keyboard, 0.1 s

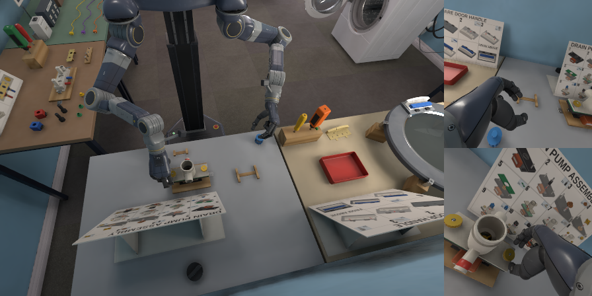R -196 779 314, 0 100 0, 19 0 -98, 41, tips 14 19 124, 24 75 126, 6 76 125, -10 41 66, -21 39 60. L 177 711 499, -60 69 -41, -56 0 83, 36, tips 16 -21 124, 24 -72 125, 7 -72 126, -10 -40 66, -22 -39 59. Base. Camera 863, 3 86 50, 100 -3 0

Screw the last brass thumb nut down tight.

R> d4 w4 L> x1
